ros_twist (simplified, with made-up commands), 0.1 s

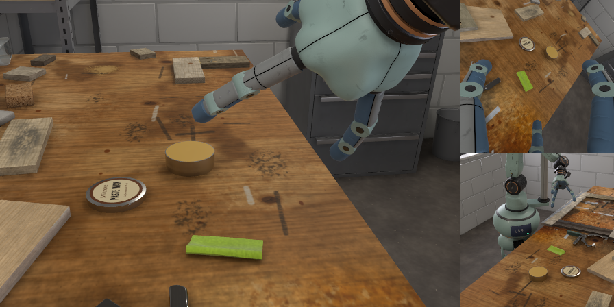R 359 172 267, 73 -30 -61, -34 -94 4, 142, tips 0 -82 147, 71 41 147, -71 41 147. Camera 148 536 401, 54 -73 -43, -80 -60 1

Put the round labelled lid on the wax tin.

twist: {linear: {x: 0.000, y: 0.000, z: 0.000}, angular: {x: 0.00, y: 0.00, z: 0.00}}
gripper: {position: 0.142}
thumb: {thumb_x: 0.000, thumb_y: 0.010, thumb_z: 0.000}
index: {index_x: -0.010, index_y: 0.000, index_z: 0.000}
middle: {middle_x: 0.010, middle_y: 0.000, middle_z: 0.000}
